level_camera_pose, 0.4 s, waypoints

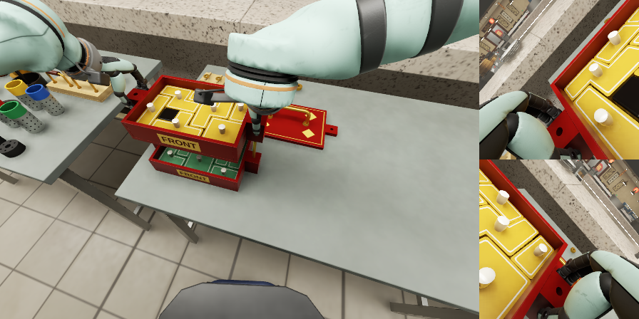R 39 290 285, 0 100 0, 28 0 96, 30, tips 13 17 104, 20 60 106, 5 60 106. L -242 291 367, 0 100 0, -28 0 -96, 30, tips 13 -17 104, 20 -60 105, 5 -60 105. Base. Camera 471, -1 83 55, 100 1 0
R510573321500600500528500596030t500500500i500500500m500500500 L439573342500600500472500404030t500500500i500500500m500500500 B500500500

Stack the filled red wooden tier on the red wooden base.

R509574321500600499528501596015t503527491i498487496m500487496 L439574342500600500472500404015t503473491i498515496m499513495 B500501500
